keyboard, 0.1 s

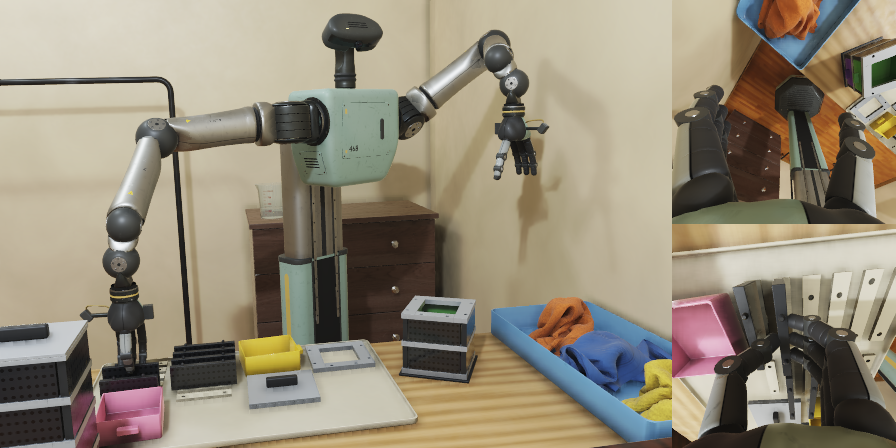R -470 524 1305, 0 100 0, -17 0 98, 7, tips 0 -12 144, 23 12 146, 0 12 146, -23 12 146. L 475 161 1693, 0 100 0, -72 0 -69, 126, tips 0 76 145, 23 -74 147, 0 -74 147, -23 -74 147. Base. Camera 607, -1 17 99, 100 3 0

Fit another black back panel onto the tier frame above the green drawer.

R> r6 x7
